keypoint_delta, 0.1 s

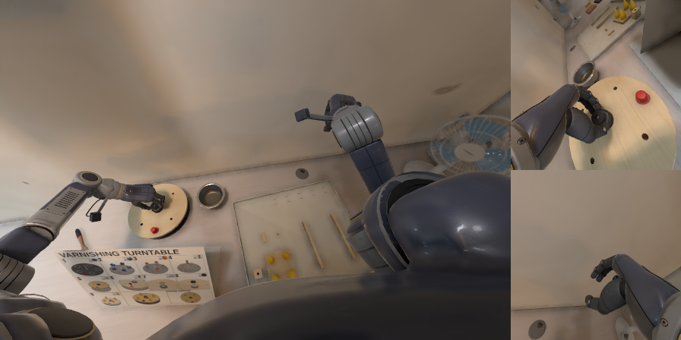R 229 364 420, 13 91 40, 27 -42 86, 36, tips 15 21 124, 23 72 125, 7 72 125, -10 40 66, -22 39 59. L -428 690 266, 1 100 1, -98 1 -21, 30, tips 21 -23 124, 23 -69 126, 5 -67 125, -10 -43 56, -22 -42 51. Base. Head -17 57. Camera 787, 0 84 54, 100 0 0

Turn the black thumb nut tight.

R500500500500500501500500501t500499500m501500500r500500499l500500500 L500500500491500499508500503t495503500i500495500m501494500r500501504l500501503 B500500500
